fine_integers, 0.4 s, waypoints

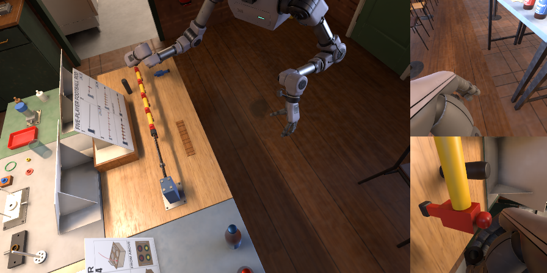R 467 -595 970, -45 -62 -64, 87 -47 -16, 23, tips 15 27 124, 22 65 125, 5 64 125, -12 43 56, -28 40 51. L 301 346 915, 29 -42 -86, -35 -88 31, 96, tips 15 12 123, 26 -105 124, 5 -106 125, -16 -106 122, -40 -102 103. Base. Camera 989 637 1873, -35 -45 -82, -68 73 -11
46689,-59516,97008,21854,14069,-11359,2263,1486,2710,12399,2209,6528,12529,500,6420,12518,-1180,4316,5602,-2770,3999,5118,30102,34587,91488,26749,-4164,5105,9600,1502,1200,12308,2592,-10547,12442,500,-10624,12529,-1612,-10638,12167,-3973,-10205,10317,0,0,0

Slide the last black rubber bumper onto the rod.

47111,-59362,96266,21848,14071,-11269,825,1488,3409,12300,2208,5971,12402,500,6317,12419,-1163,4248,5574,-2736,3957,5134,30109,34542,91476,26740,-4165,5113,9600,1500,1195,12310,2592,-10540,12445,500,-10616,12531,-1612,-10637,12167,-3972,-10201,10319,-1,15,0
